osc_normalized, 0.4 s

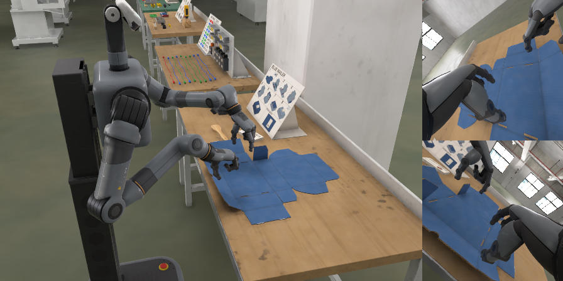R 404 -122 114, 25 4 -97, 96 15 25, 41, tips 17 7 122, 27 86 123, 6 44 75, -13 40 67. L 517 37 135, 0 -1 -100, -62 79 0, 50, tips 17 -1 124, 28 -91 125, 6 -44 75, -13 -40 66. Base. Camera 44 -1319 907, 21 86 -46, 97 -24 -1

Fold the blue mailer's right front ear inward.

[-0.164, -0.040, -0.267, 0.011, -0.069, -0.103, 0.07, 0.000, 0.000, 0.000, 0.000, 0.000, 0.000, 0.000, 0.000, 0.000, 0.000, 0.000, 0.000, 0.032, -0.020, -0.535, -0.017, -0.010, 0.189, -0.05, 0.000, 0.000, 0.000, 0.000, 0.000, 0.000, 0.000, 0.000, 0.000, 0.000, 0.000, 0.000, 0.000, 0.000, 0.000]
